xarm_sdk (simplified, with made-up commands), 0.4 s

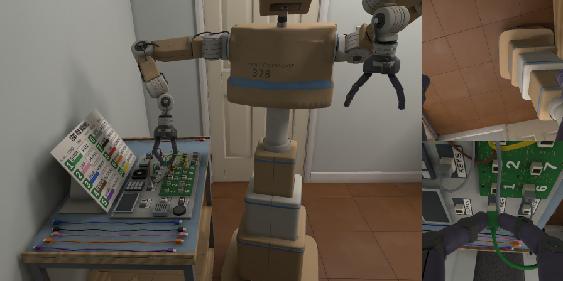R 337 -408 124, 45 8 -89, -21 98 -2, 5, tips 0 -11 145, 0 11 145. L 360 303 416, 0 0 -100, 0 -100 0, 126, tips 0 75 146, 0 -74 147. Base. Camera 1364 98 772, -86 -26 -45, -27 96 -5
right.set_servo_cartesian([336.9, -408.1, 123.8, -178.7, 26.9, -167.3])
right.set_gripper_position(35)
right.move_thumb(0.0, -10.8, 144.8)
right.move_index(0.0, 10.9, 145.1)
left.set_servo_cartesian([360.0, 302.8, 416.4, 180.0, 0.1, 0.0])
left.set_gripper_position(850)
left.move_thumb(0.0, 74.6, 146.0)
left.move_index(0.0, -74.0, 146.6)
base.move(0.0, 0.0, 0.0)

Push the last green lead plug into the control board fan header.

right.set_servo_cartesian([374.6, -395.7, 80.0, -180.0, 36.2, -167.4])
right.set_gripper_position(0)
right.move_thumb(0.0, 17.7, 127.1)
right.move_index(0.0, -28.1, 118.2)
left.set_servo_cartesian([360.4, 303.1, 416.1, 179.9, 0.1, 0.0])
base.move(-0.1, 0.0, 0.0)
